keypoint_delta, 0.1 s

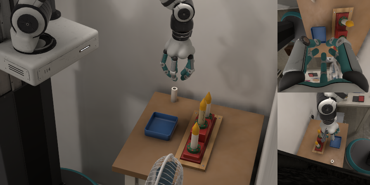R 153 891 1379, -1 100 0, 23 0 -97, 33, tips 0 -27 146, 22 -7 145, 14 19 145, -14 19 145, -22 -7 145. Camera 1125, 1 58 82, 100 -2 0

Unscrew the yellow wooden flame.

R520500483512500505489500493t500501500i501500501m500501501r500501501l499500501
